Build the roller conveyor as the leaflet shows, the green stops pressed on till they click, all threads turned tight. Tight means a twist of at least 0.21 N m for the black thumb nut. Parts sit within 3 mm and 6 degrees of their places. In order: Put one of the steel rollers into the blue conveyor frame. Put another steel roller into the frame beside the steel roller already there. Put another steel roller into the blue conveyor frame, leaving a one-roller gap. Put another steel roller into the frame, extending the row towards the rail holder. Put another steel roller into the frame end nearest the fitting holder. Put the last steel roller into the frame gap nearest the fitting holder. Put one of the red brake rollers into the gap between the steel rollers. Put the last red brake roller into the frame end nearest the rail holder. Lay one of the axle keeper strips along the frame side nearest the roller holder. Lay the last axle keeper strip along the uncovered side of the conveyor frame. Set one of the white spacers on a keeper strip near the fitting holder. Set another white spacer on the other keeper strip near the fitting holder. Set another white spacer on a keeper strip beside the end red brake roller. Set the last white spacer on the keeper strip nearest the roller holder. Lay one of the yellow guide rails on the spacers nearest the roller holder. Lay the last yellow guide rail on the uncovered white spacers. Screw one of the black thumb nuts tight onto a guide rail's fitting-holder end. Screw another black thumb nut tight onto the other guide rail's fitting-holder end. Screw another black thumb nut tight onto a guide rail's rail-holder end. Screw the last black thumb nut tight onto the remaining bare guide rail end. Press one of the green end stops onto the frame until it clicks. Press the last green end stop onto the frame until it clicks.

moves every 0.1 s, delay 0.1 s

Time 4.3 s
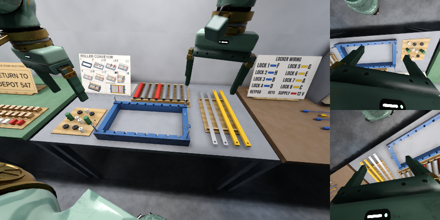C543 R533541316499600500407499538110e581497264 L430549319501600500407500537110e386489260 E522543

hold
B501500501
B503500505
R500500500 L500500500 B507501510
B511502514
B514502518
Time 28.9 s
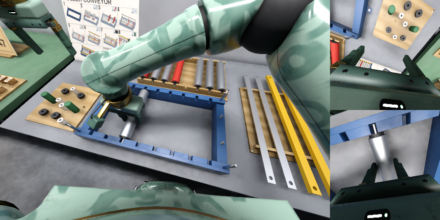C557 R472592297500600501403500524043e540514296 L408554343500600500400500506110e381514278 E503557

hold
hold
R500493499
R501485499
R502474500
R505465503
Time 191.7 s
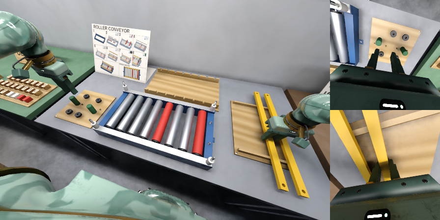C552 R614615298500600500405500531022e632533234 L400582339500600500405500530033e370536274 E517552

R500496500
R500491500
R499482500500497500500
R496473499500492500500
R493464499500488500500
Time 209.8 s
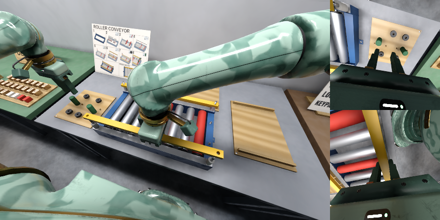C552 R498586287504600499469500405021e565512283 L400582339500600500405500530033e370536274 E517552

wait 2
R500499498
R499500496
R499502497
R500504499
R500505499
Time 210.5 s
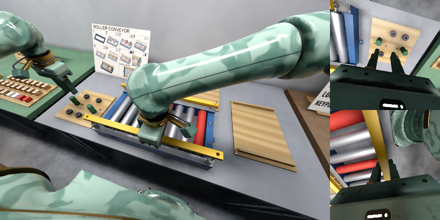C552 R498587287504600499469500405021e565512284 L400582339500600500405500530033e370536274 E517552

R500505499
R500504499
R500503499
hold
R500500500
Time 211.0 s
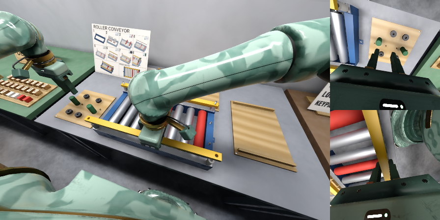C552 R498589286503600499469500405021e564514284 L400582339500600500405500530033e370536274 E517552

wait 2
R500501500
R500503500
R500504499
R499504499
R499503499
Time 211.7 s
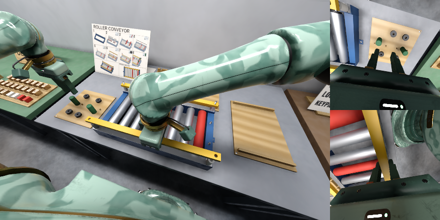C552 R498591286503600499469500405021e564515284 L400582339500600500405500530033e370536274 E517552

R499503500
hold
hold
hold
R499502499500500501500
R499506499500500502500e504509502
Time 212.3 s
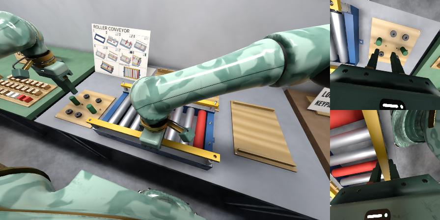C552 R498592287503600499469500405021e564516285 L400582339500600500405500530033e370536274 E517552

R499507499500500502500e503510502
R499507500e502509502
R499506500e501505501
R499504500e501504501
R499501500e501503501
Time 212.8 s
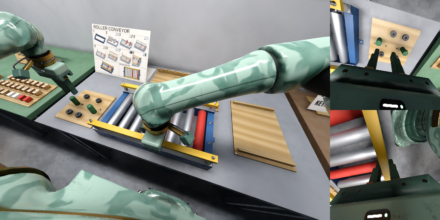C552 R498596287502600499469500405021e565520286 L400582339500600500405500530033e370536274 E517552

R499501500500500501512e501500500
Re500500500
hold
hold
hold
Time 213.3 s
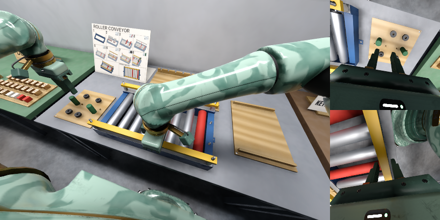C552 R497596286501600499469499405033e565520286 L400581339500600500405500530033e370536274 E517552

hold
R500493499 L501504504500502500510
R501485499 L504510510500505500500
R507475500501502500500 L507519519500511500500
R515468499500507500500 L510527528500515500500
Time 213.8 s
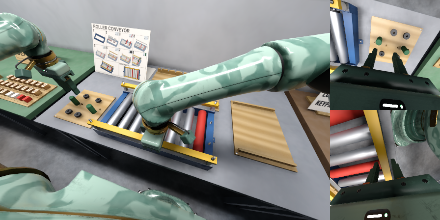C552 R498592286501600499469499405033e567515284 L401584342500600499406500535043e372537279 E517552

R533476498500518500500 L511531531501517500500
R551487498500528499500 L511531530501517500500
R560494497500532500500 L509522522501512500500
R563497497500534500500 L506514514501508501500
R564498496500534499500 L502506506
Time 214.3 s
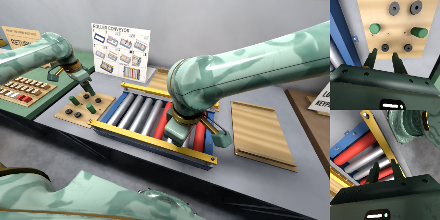C552 R518582285500600500437500422033e585506276 L406598356501600499419501558043e378542289 E517552

R564498496499534499500 L500501502501501500500
R564497497500534499500
R564497497500534499500
R564498497500534499500
R563498496500534499500
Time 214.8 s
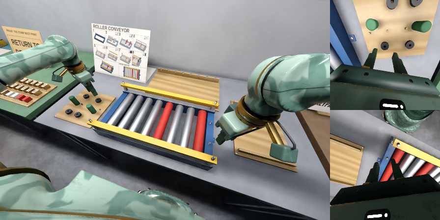C552 R555581283500600500402500482033e617503248 L407600358500600500421500561043e379543291 E517552

R557498496500530499500
R549498497500525499500
R535498498500519499500
R521499499500512499500e508509487
R510500499e504508496
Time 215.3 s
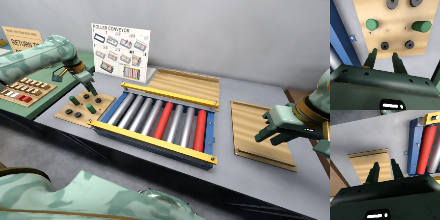C552 R580580282499600501404499528033e628508230 L407600358500600500421500561043e379543291 E517552

Re501504500
hold
hold
L500504499
R500500500500501500500 L501510499
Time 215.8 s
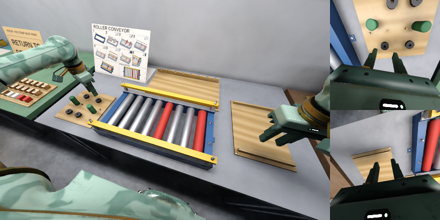C552 R581581282500600501405500530033e628509230 L407601358500600500421500561043e379544291 E517552

L501518499
L501524499
L500525500
R500499499 L500522500
L500515499
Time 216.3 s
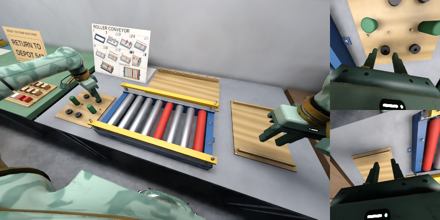C552 R581581282500600501405500531033e628509230 L407612358500600500421500561043e380547292 E517552

L500510499
hold
L500501500
hold
hold
L500500499500500500460
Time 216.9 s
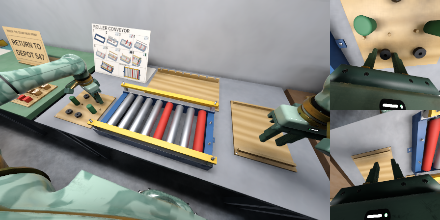C552 R581581282500600501405500531033e628509230 L407616358500600500421500561043e380548292 E517552

L500500499500500500460
L499499500500500500460
L499499500501500500490
L500498500501500500490
L500494499500500500490
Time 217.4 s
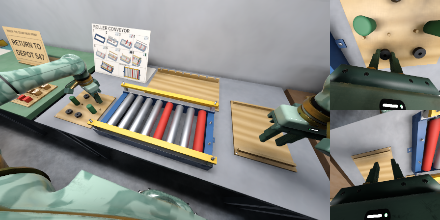C552 R581581282500600501405500531033e628509230 L407616358500600500421500561027e380548292 E517552

L501487499
L501476498
L501465497
L501457496
L502452494
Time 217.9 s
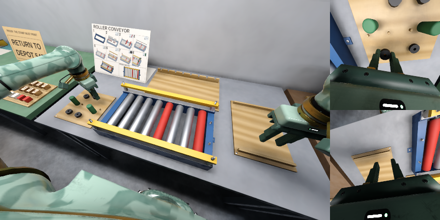C552 R581581282500600501405500531033e628509230 L407604357500600501421500561027e378544290 E517552

L504451491
L505453488
L509460478
L514470468
L518482460
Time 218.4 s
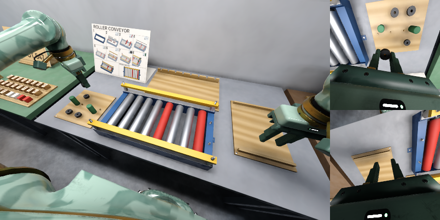C552 R581581282500600501405500531033e628509230 L411580349500600501421499561027e375538285 E517552

L520492455
L520499453
L520500453
L521500453
L521501454
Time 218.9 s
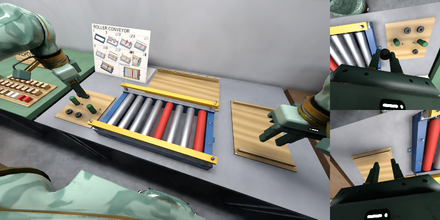C552 R581581282500600501405500531033e628509230 L421576325500600501421499561027e370535274 E517552

L518502460
L514503468
L509507480
L504509490
L501506497500500500500
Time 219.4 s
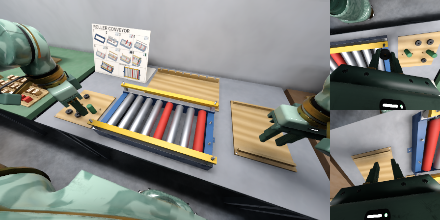C552 R581581282500600501405500531033e628509230 L429578309500600501421500561027e368534270 E517552

hold
hold
L501499499
hold
hold
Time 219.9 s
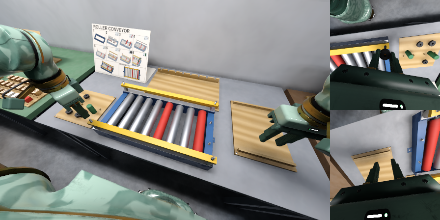C552 R581581282500600501405500531033e628509230 L429580308500600500421500561027e368534270 E517552

hold
L500501500
L500503500
L499505500
L499505500
L500505500
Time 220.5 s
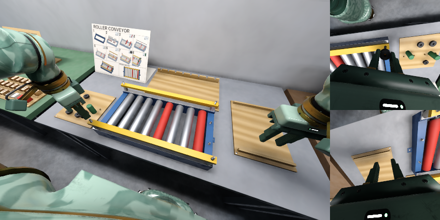C552 R581581282500600501405500531033e628509230 L429582308500600500421500561027e368534270 E517552

L500505500
L500505500
L500505500
L500505499
L500505499
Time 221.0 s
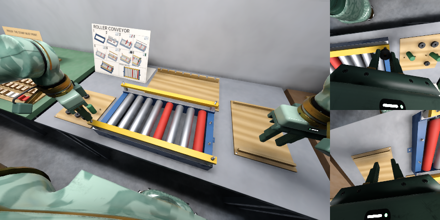C552 R581581282500600501405500531033e628509230 L429584309500600500421500561027e368534270 E517552

L500505499
L500505500
L500505500
L500505500
L500505500
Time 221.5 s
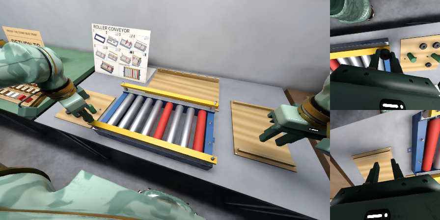C552 R581581282500600501405500531033e628509230 L429588309500600500421500561027e368534269 E517552

L500505499
L500505499
L500504500
L500505500
L500505499
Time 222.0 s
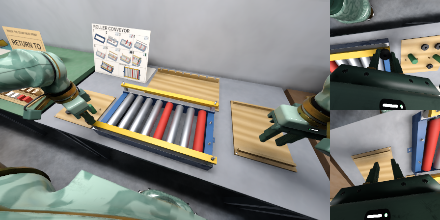C552 R581581282500600501405500531033e628509230 L429590309500600500421500561027e368535269 E517552

L500500500
L500500499
hold
hold
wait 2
L501500499500523500500
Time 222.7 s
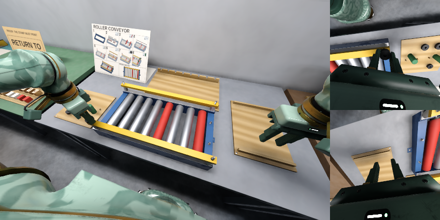C552 R581581282500600501405500531033e628509230 L429590309500600501421499561027e368535269 E517552

L501500499500545500500
L501500499500552500500
L500500499500553500500
L500500499500554500500
L500500499500554501500
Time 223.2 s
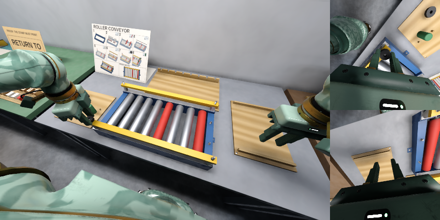C552 R581581282500600501405500531033e628509230 L429590309500600501502499600027e368534269 E517552

L500500499500553501500
L500500499500553501500
L500500499500552501500
L500500499500550501500
L500500500500538501500
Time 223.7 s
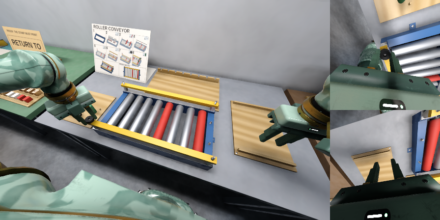C552 R581581282500600501405500531033e628509230 L429590309501600501579499561027e368534269 E517552

L501500500500525501500
L501500500500519501500
L501500500500517501500
L500500500500517501500
L501500500500520500500e500504502
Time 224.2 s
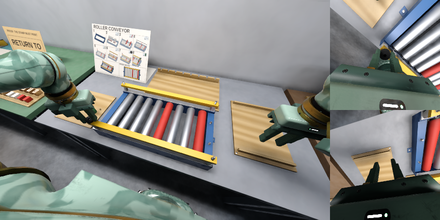C552 R581581282500600501405500531033e628509230 L429591309500600501599500517027e368534269 E517552

L501500500500532501500
L501500500500545501500
L501500500500552500500
L501500500500551500500
L501500500500538500500
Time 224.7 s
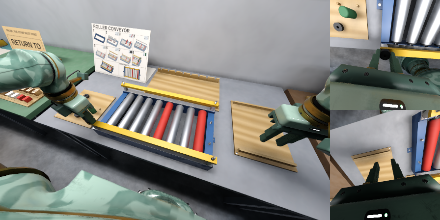C552 R581580282500600501405500531033e628509230 L429590308500600500580500441027e368535269 E517552

L501500500500525500500
L501500500500518500500
L501500500500517500500
L501500500500517500500
L501500500500512500516
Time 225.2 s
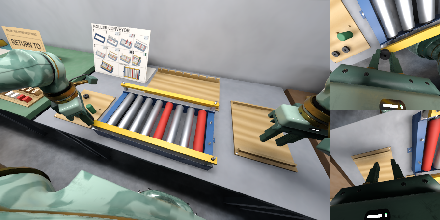C552 R581580282500600501405500531033e628509230 L429590308500600500551500414027e368535269 E517552

L501500499500485500500
L501500500500457500500
L500499500500444500500
L500499500500441500500
L500500499500440500500e499502501
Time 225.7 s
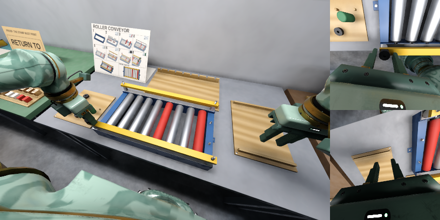C552 R581580282500600501405500531033e628509230 L429590308500600500591500459043e368534269 E517552

L500500499500440500500
L500499500501441500500
L499500500501441500500
L500500500500441500500
L500499500500442500500
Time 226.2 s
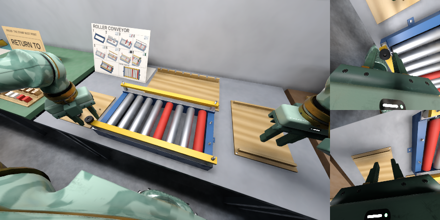C552 R581580282500600501405500531033e628509230 L429590308500600501576499564043e368534269 E517552

L500499499500441500500
L500500499500441499500e499501500
L500500500500441499500
L500499500500449500460
L500500499500491500460
